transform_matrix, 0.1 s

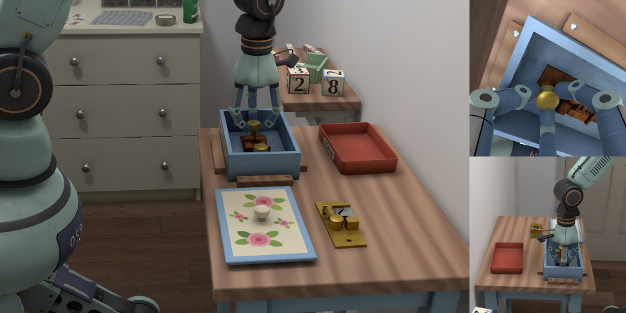R 366 166 47, 1 0 -100, 10 -99 0, 19, tips 0 -18 146, 15 8 146, -16 9 146. Base. Camera 346 -911 541, -1 88 -47, 100 3 2
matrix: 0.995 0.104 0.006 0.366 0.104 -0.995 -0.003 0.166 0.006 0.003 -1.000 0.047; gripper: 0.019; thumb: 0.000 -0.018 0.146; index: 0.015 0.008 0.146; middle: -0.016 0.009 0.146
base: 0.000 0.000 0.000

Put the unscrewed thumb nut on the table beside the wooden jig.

matrix: 0.852 0.524 0.007 0.366 0.524 -0.852 0.000 0.166 0.006 0.003 -1.000 0.048; gripper: 0.004; thumb: 0.000 0.001 0.136; index: -0.009 -0.005 0.130; middle: 0.010 -0.006 0.129
